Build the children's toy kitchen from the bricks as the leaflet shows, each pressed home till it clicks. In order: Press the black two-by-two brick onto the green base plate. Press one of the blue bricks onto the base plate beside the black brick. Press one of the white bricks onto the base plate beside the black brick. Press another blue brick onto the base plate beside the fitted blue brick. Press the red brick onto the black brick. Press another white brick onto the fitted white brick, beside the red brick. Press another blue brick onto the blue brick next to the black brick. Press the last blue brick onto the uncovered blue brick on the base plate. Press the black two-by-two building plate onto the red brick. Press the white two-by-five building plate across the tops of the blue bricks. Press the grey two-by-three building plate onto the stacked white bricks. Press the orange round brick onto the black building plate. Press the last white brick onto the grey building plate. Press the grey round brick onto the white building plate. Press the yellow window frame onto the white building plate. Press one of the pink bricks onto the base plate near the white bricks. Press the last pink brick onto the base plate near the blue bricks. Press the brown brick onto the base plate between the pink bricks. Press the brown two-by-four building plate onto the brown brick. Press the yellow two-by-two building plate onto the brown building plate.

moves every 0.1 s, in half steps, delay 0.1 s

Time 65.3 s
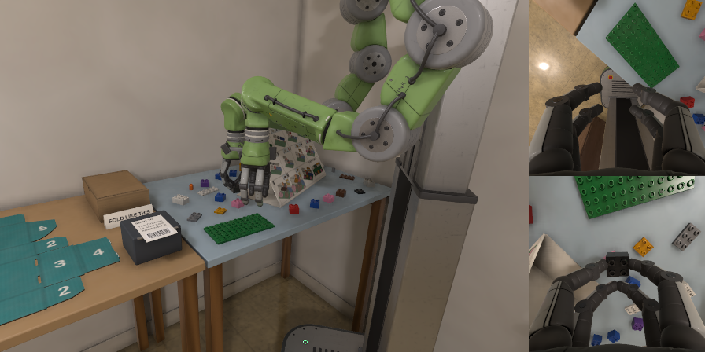C519 R479594496500600500407500463025t518481646i518522646m482505646r482495646e557534493 L497580438500600500520500598042t518529647i518471647m482471647r482529647e556525388

B501509495
B501518489
R501498495502500499500 B502528483
B503536479
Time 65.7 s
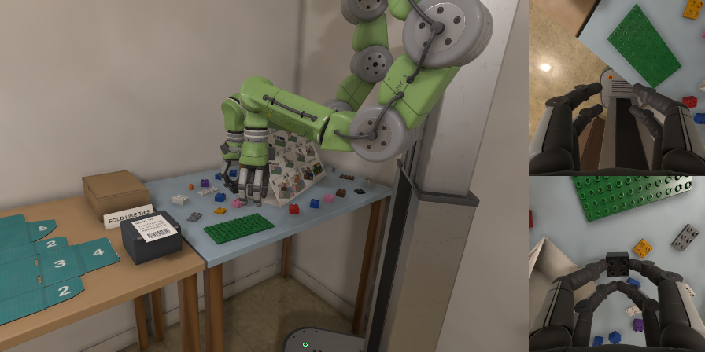C519 R480594493500600499406500466025t518481646i518522646m482505646r482495646e556534487 L496580435500600499523501597042t518529647i518471647m482471647r482529646e552525382

B504544474
B505551470
R499500498 B505556467
B506559465
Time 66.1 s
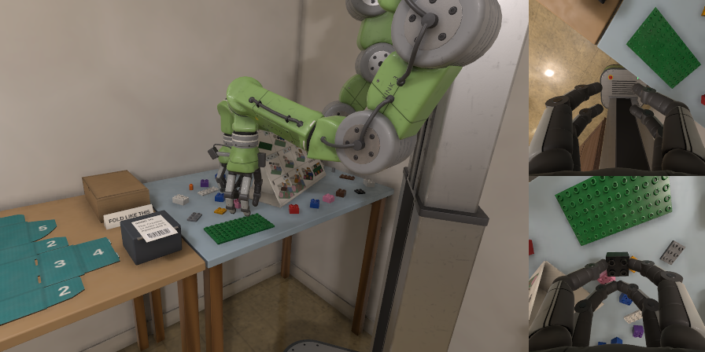C519 R478594482500600500404500473025t518481646i518522646m482505646r482495646e555534473 L490580422500600500530500595042t518529647i518471647m482471647r482529647e544525369

B506561463
B507561463
B506561463
B506559465
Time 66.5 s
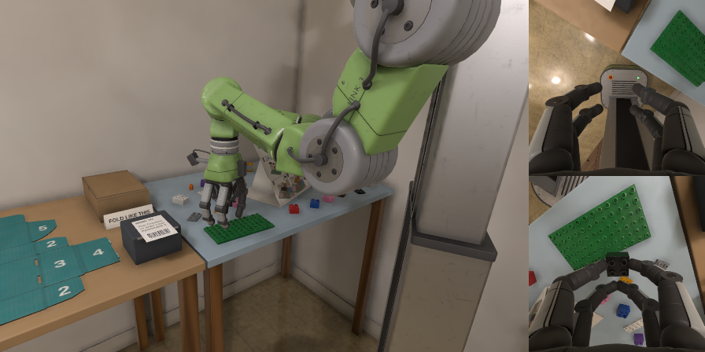C519 R474594465500600500401500486025t518481646i518522646m482505646r482495646e548534445 L478580405500600500542500591042t518529647i518471647m482471647r482529647e524525343

B505556467
B505551470
B504544474
B503536478
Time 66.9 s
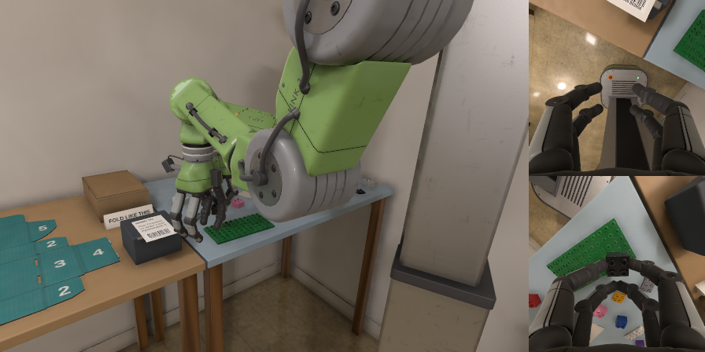C519 R469594453500600500400500495025t518481646i518522646m482505646r482495646e542534426 L468580392500600500550500586042t518529647i518471647m482471647r482529647e508525327

B502528483
B502519488
Rt500527487i500460478 B501510494
hold
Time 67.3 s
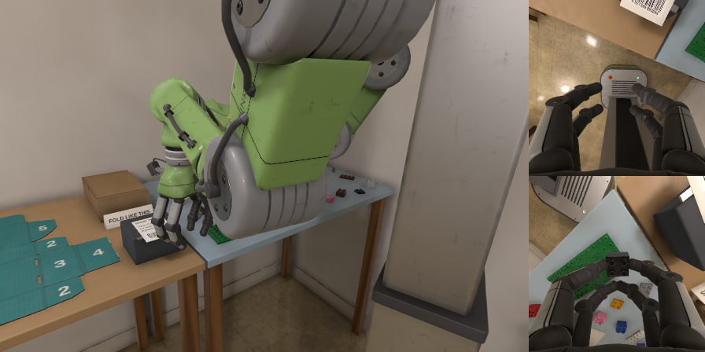C519 R467594449500600500400500499025t518481646i518522646m482505646r482495646e539534419 L464580388500600500554500584042t518529647i518471647m482471647r482529647e501525321

hold
hold
hold
hold
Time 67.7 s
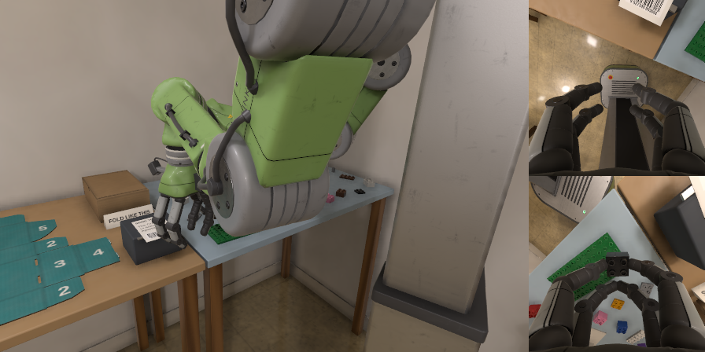C519 R468594449500600500400500498025t518481646i518522646m482505646r482495646e539534419 L464580389500600500554500584042t518529647i518471647m482471647r482529647e501525321

hold
hold
hold
hold
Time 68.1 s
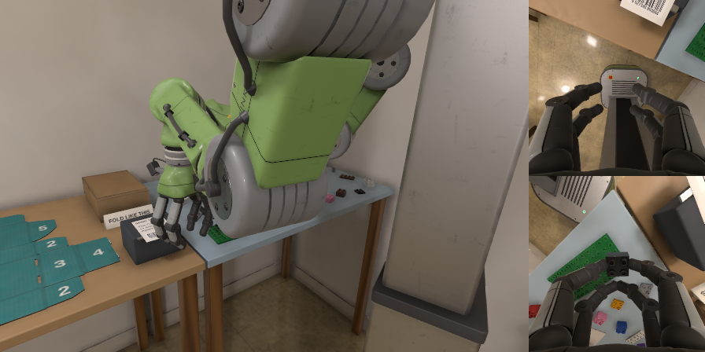C519 R467594449500600500400500498025t518481646i518522646m482505646r482495646e539534419 L464580388500600500553500584042t518529647i518471647m482471647r482529647e501525321

hold
hold
hold
R503498500
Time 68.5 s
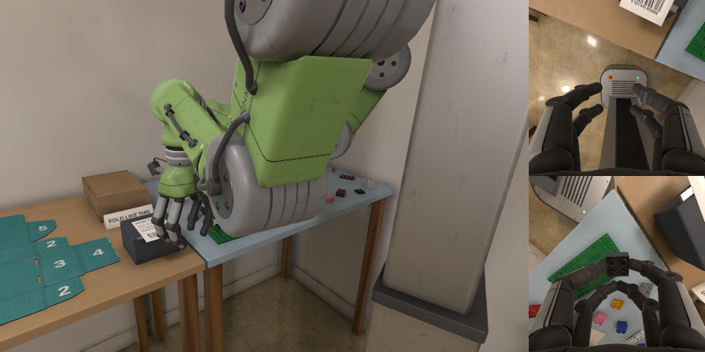C519 R468594449500600500400500499025t518481646i518522646m482505646r482495646e539534419 L464580388500600500553500584042t518529647i518471647m482471647r482529647e501525321

hold
hold
hold
R504500501500498500500
R509502502500494500500
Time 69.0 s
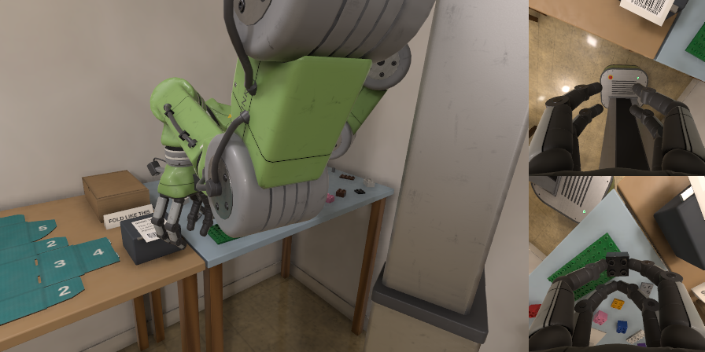C519 R468594449500600500400500498025t518481646i518522646m482505646r482495646e539534419 L464580388500600500553500584042t518529647i518471647m482471647r482529647e501525321

R516502503500490500500
R523504506500484500500
R532506508500478500500
R540508512500474500500
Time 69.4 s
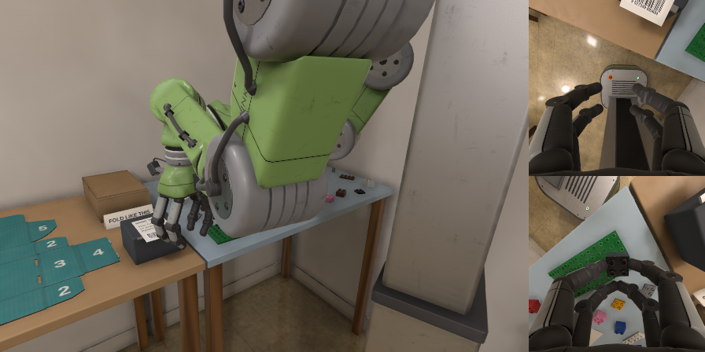C519 R472595450500600500401500489025t518481646i518522646m482505646r482495646e541534418 L464580388500600500553500584042t518529647i518471647m482471647r482529647e501525321

R543510514500470500500
R546510517500468500500
R547508515502466501500
R545510514502468501500
